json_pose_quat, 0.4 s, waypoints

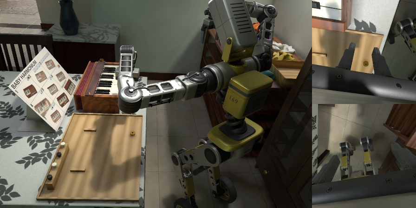R 370 -162 334, 0 0 -100, 0 -100 0, 110. L 333 400 168, 0 0 -100, -59 -81 0, 36. Base. Camera -540 835 824, 65 -46 -60, -54 -84 6
{"right": {"position": [0.370, -0.162, 0.334], "rotation": [0.001, -1.000, 0.000, 0.001], "gripper": 0.110}, "left": {"position": [0.333, 0.400, 0.168], "rotation": [0.000, -0.951, 0.309, 0.001], "gripper": 0.036}, "base": [0.000, 0.000, 0.000]}

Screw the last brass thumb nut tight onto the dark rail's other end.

{"left": {"position": [0.277, 0.420, 0.154], "rotation": [0.001, -1.000, -0.003, -0.002]}}
